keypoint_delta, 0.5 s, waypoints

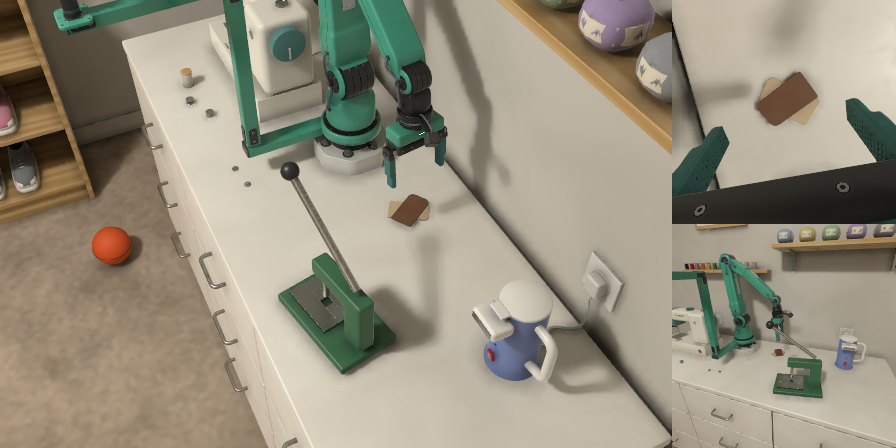R 137 1097 1160, 6 99 -9, -85 0 -53, 110. Camera 1232, -2 73 68, 100 3 0

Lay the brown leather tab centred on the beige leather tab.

done
